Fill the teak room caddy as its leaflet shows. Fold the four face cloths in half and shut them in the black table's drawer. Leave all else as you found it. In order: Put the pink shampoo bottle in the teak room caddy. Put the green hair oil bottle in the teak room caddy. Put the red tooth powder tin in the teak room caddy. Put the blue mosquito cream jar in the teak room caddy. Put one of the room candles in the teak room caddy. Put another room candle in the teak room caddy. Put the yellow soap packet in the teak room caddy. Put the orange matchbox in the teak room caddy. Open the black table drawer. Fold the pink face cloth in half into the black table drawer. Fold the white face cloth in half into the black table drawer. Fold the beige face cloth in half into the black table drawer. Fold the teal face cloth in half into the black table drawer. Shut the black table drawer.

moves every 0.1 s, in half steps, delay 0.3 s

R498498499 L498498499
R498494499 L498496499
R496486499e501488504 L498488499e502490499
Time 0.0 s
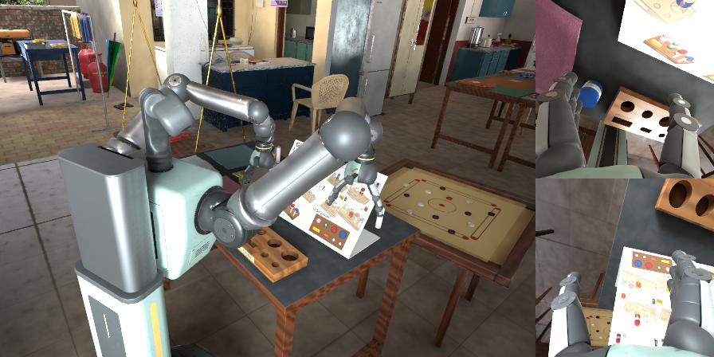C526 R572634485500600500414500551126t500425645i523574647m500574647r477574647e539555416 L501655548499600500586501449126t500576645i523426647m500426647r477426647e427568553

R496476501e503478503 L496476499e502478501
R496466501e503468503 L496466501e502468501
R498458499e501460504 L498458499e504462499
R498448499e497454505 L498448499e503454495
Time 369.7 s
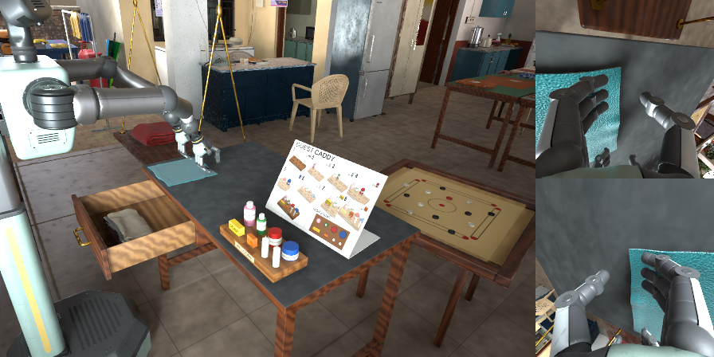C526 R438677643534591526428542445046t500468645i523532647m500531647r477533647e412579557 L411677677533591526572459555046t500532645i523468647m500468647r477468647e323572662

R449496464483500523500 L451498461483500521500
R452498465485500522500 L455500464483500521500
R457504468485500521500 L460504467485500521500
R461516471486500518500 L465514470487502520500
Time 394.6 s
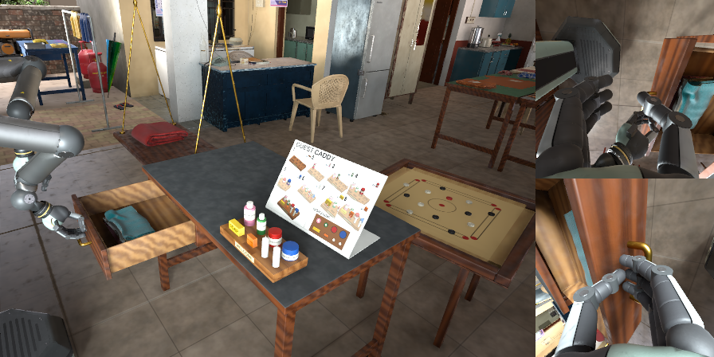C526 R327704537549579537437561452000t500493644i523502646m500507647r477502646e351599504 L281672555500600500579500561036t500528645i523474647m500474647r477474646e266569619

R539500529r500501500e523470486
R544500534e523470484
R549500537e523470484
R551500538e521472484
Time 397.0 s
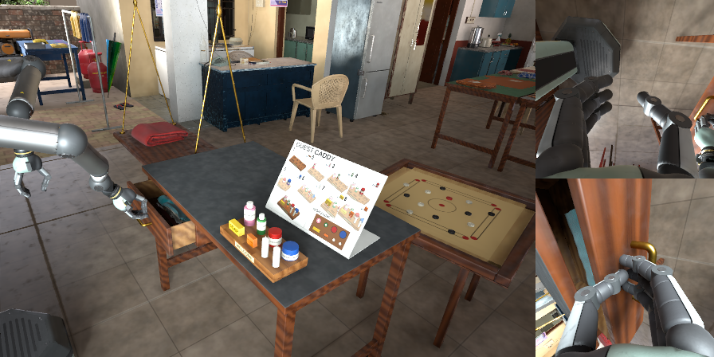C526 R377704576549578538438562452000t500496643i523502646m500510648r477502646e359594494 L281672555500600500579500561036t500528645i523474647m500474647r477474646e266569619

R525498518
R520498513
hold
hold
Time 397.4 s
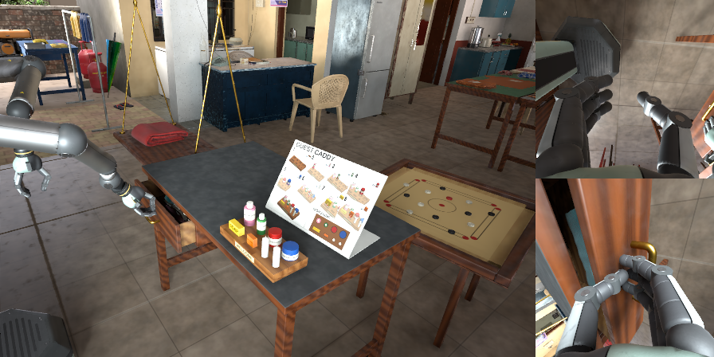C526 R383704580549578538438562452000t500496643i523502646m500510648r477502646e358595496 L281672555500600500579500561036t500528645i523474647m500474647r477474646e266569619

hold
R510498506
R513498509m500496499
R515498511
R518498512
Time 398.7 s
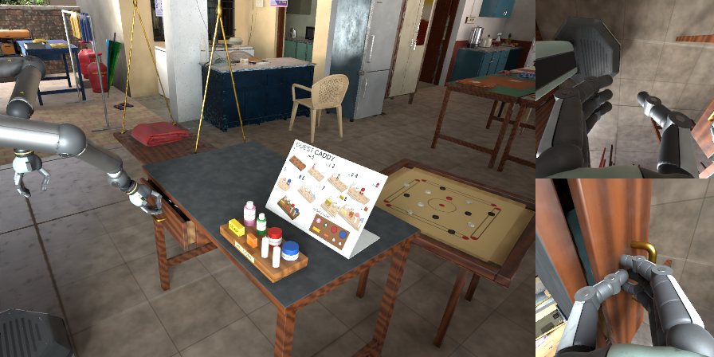C526 R388704585549578538438562452000t500496643i523502646m500510648r477502646e356596499 L281672555500600500579500561036t500528645i523474647m500474647r477474646e266569619

R518496512
R518496512
R515496511t500496501
R515496511
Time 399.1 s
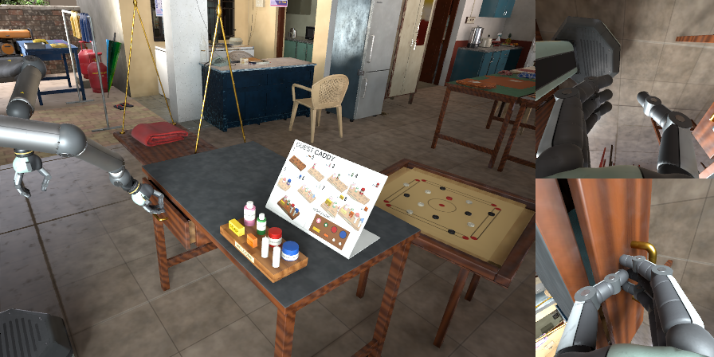C526 R391704586549578538438562452000t500496642i523502646m500510648r477502646e355597500 L281672555500600500579500561036t500528645i523474647m500474647r477474646e266569619

R513496509
R513496509
R513496509
R513496509m500497498
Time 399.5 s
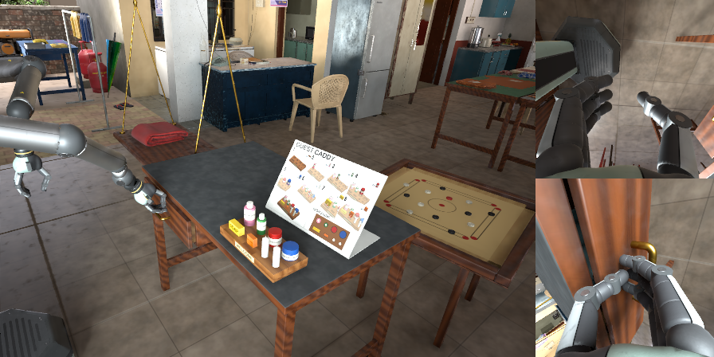C526 R392704587549578538438562452000t500497642i523502646m500510648r477502646e354597501 L281672555500600500579500561036t500528645i523474647m500474647r477474646e266569619

R512496507
R512496507
R513496509m500496499
R513496509
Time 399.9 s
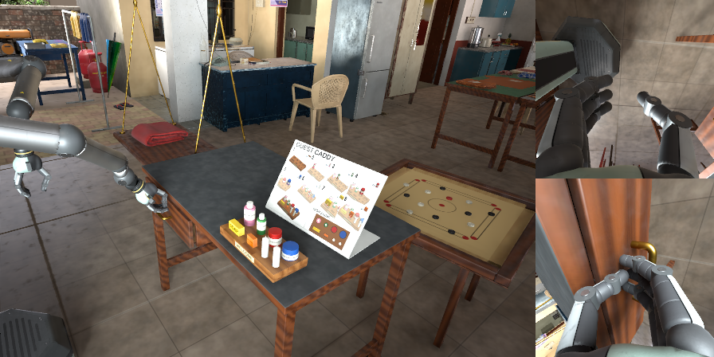C526 R393704588549578538438562452000t500497642i523502646m500510647r477502646e353598502 L281672555500600500579500561036t500528645i523474647m500474647r477474646e266569619

R512496507
R513496509
R515496511
R500500500500500500500m500496499
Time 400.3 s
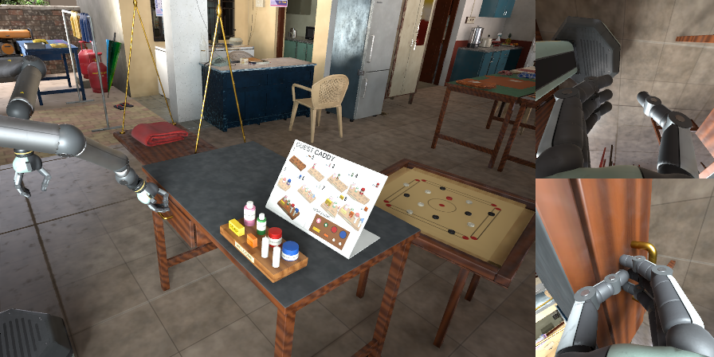C526 R394704589549578538438562452000t500497642i523502646m500510648r477502646e353598503 L281672555500600500579500561036t500528645i523474647m500474647r477474646e266569619

R499498498499500502500
hold
hold
hold
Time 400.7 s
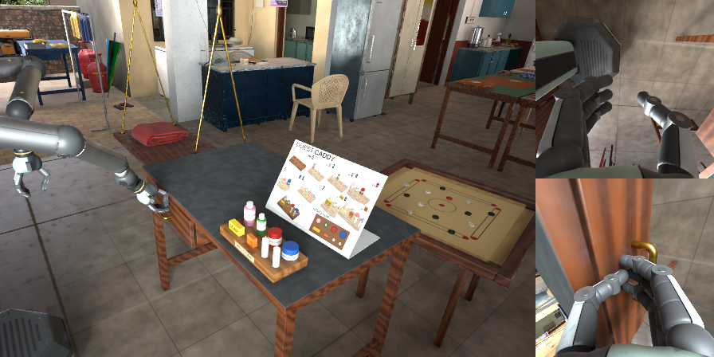C526 R394704589550578539439563452000t500495642i523502646m500510647r477502646e353598502 L281672555500600500579500561036t500528645i523474647m500474647r477474646e266569619

hold
R500496500505502495500
R500498500509502487500
R499502498511502485500
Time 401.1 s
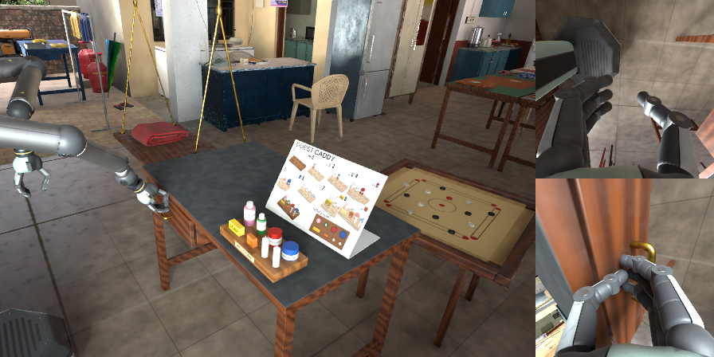C526 R394704589549578538438562452000t500495642i523502646m500510648r477502646e353598502 L281672555500600500579500561036t500528645i523474647m500474647r477474646e266569619

R498502499512500484500t500500499i500499500m500496499r500499500
R498502499514500482500t500506497i500496498m500492497r500496498
R497502497512500484500t500510495i500494497m500490496r500494497e496528486
R495502497508500490500t500507497i500496498m500492497r500496498
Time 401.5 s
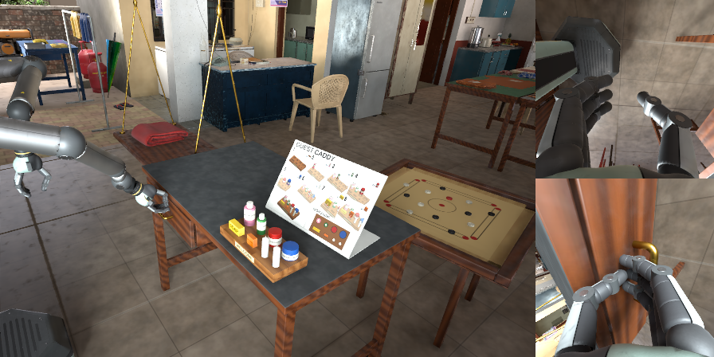C526 R394704589556571543443570457000t500495642i523502646m500509647r477502646e354599501 L281672555500600500579500561036t500528645i523474647m500474647r477474646e266569619

Rt500501500i500502501m500496498r500502501
Rt500496502i500505502m500498499r500505502
R498498499
Rt500497501
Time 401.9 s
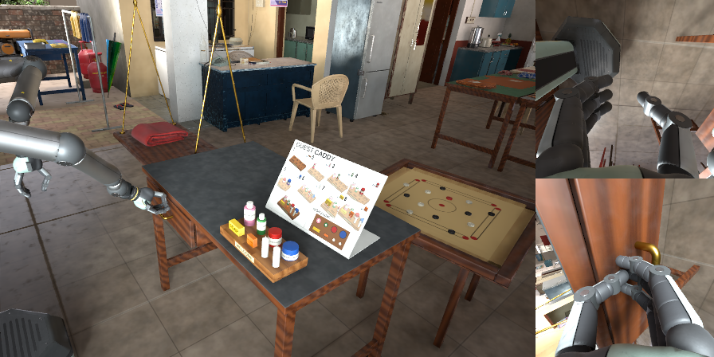C526 R394705589563562547450578463000t500497642i523498644m500509648r477498644e353603498 L281672555500600500579500561036t500528645i523474647m500474647r477474646e266569619

R500498500
R502498501
R504498501t500501500i500499500m500496499r500499500
R505498503t500506497i500496498m500493497r500496498
R505498503t500510495i500494497m500490496r500494497
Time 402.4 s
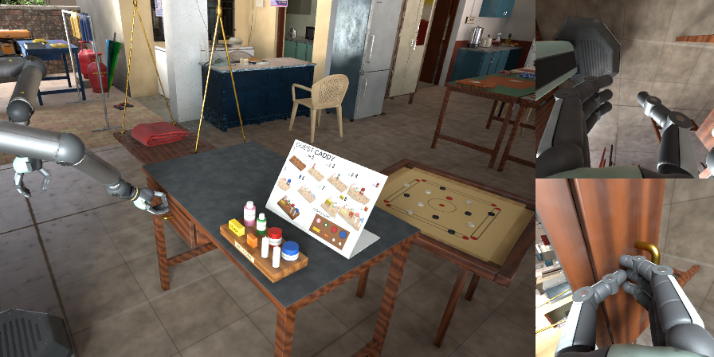C526 R394705589563562547450578463000t500494642i523502646m500509647r477502645e353603498 L281672555500600500579500561036t500528645i523474647m500474647r477474646e266569619

R505498503r500495498
R505498503t500506497i500497499m500491496
R507496504t500502500i500500501m500493498r500499501
R508496506t500498502i500502502m500495498r500502502
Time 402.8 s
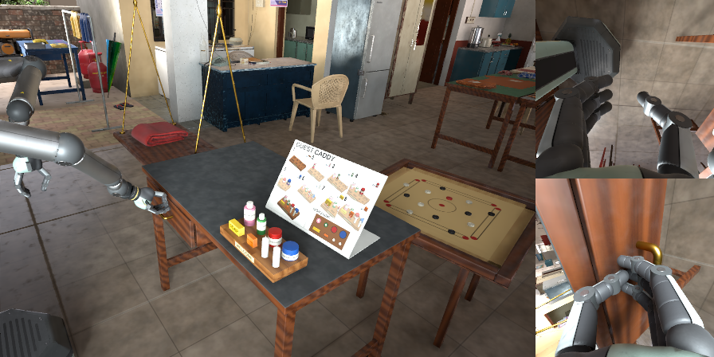C526 R395705589562562547450578462000t500497641i523498644m500509647r477498644e353604499 L281672555500600500579500561036t500528645i523474647m500474647r477474646e266569619

R510496508t500499501
R513496509
R513496509t500500501m500493498
R513496509r500501501
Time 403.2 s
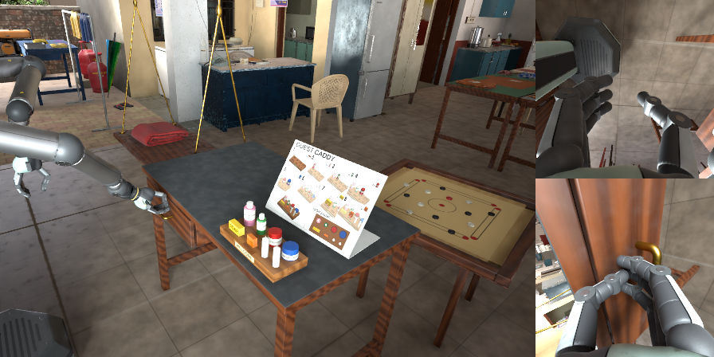C526 R395705589562562547450578462000t500497642i523499645m500510648r477498644e353604499 L281672555500600500579500561036t500528645i523474647m500474647r477474646e266569619

hold
R510498508m500493497
R513498509
R515498511
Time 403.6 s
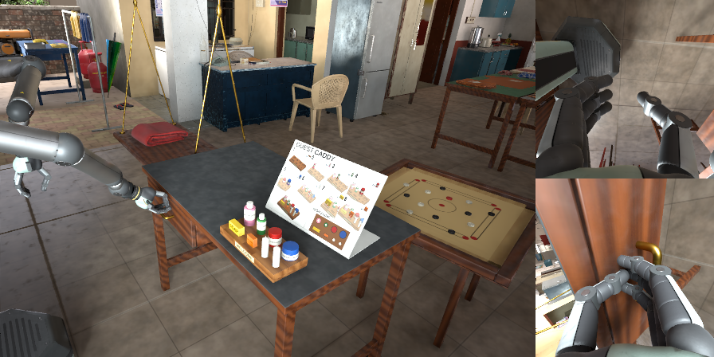C526 R395705590562562547450578462000t500497642i523499645m500510648r477499644e352604499 L281672555500600500579500561036t500528645i523474647m500474647r477474646e266569619

hold
R500500500500500500500
hold
Ri500501500r500502500
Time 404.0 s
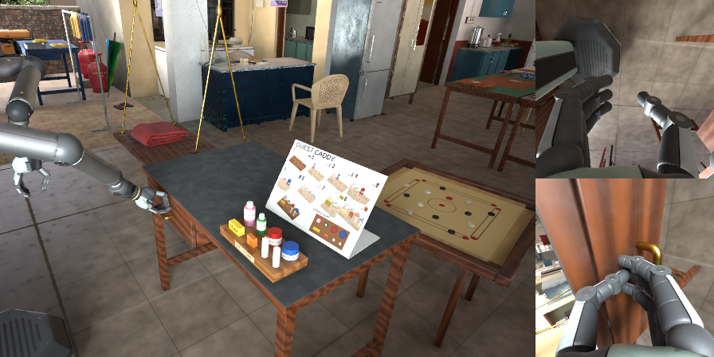C526 R395705590562563547450578462000t500498642i523499645m500510648r477499644e352604500 L281672555500600500579500561036t500528645i523474647m500474647r477474646e266569619

Rr500500501
Rr500501500
Rt500501500m500492497
R499494498t500501500m500493497
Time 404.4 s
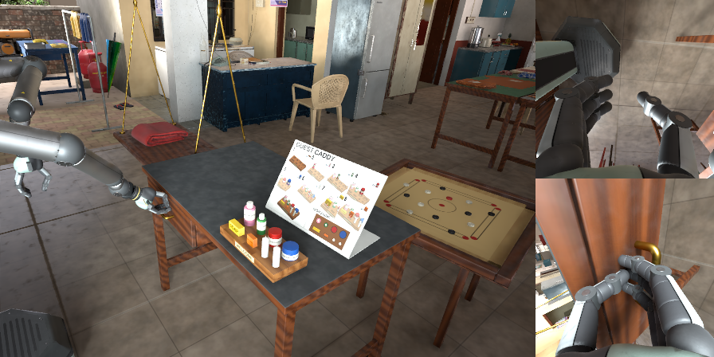C526 R395705590562563547450578462000t500498642i523501645m500510648r477500645e352604499 L281672556500600500579500561036t500528645i523474647m500474647r477474646e266569619

R489492490t500488504i500513503m500505500r500513503
R475492482t500471505i500529504m500526501r500529504
R459490471t500451502i500549501m500540499r500549501
R455488462m500533499
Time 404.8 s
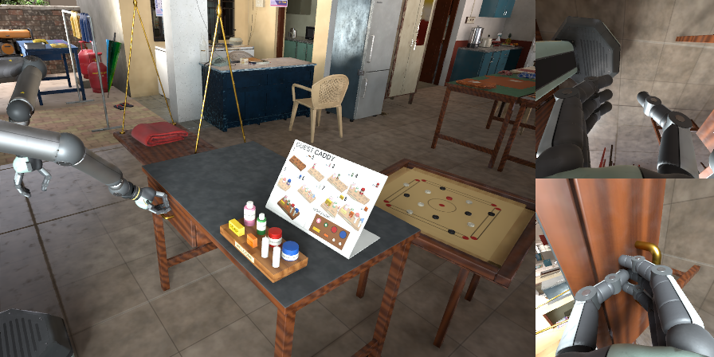C526 R395705589562563547450578462000t500495643i523503646m500510648r477503646e353603499 L281672555500600500579500561036t500528645i523474647m500474647r477474646e266569619

R458484457495500505500t500470498m500523498
R461478454491500513500i500512498m500511498r500512498
R464472456488500518500
R466470455488500518500
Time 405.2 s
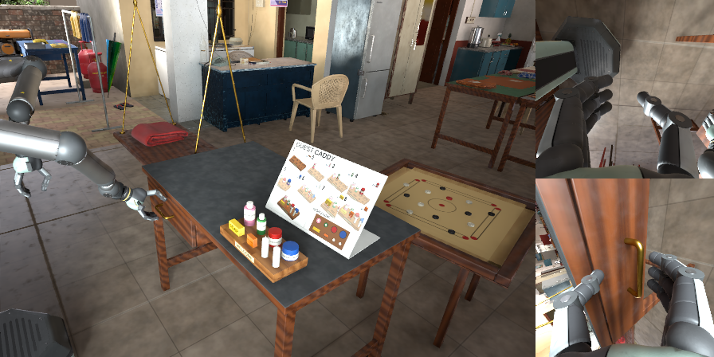C526 R387703583562563547450578462073t500455647i523547648m500546648r477546648e357601494 L281672555500600500579500561036t500528645i523474647m500474647r477474646e266569619

R468468455488500518500
R468464455486502518500m500501500
R470462456486502516500
R470462456486500516500e513472480
